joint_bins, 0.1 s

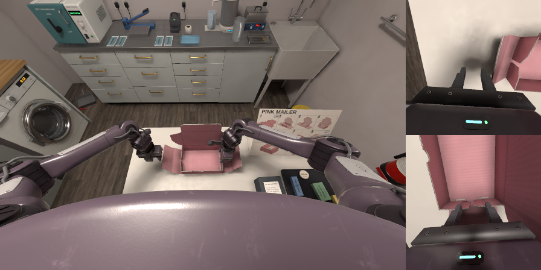R joints 46 30 -81 78 -61 -28 34, 425 -104 77, 0 11 -99, 100 3 1, 54. L joints 33 50 -63 90 -67 -33 116, 398 257 98, 0 0 -100, 3 -100 0, 35. Torso joints 945. Base. Head 0 60. Camera 121 2 839, 50 0 -87, 0 -100 0

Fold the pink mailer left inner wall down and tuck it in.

128 128 128 128 128 128 128 129 130 125 129 130 123 125 134 88 128 128 128 128 128 128
